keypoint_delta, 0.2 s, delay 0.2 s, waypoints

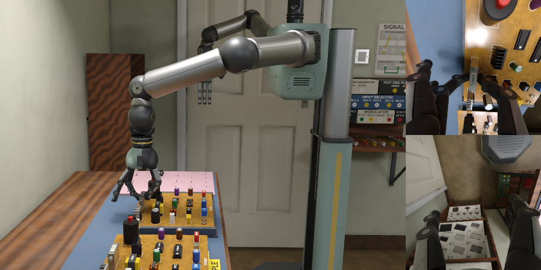R 12 214 1994, 0 100 0, 0 0 -100, 126, tips 0 -75 145, 23 74 147, 0 74 147, -23 74 147. L -170 407 1135, 0 100 -1, 100 0 0, 8, tips 0 14 144, 23 -82 144, 0 -12 146, -23 -78 145. Base. Camera 1237, 0 19 98, 100 -1 0

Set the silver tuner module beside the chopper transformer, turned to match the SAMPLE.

R500500500 L500500500492500501508500501t500487494i500500500m500521490r500500500 B500500500
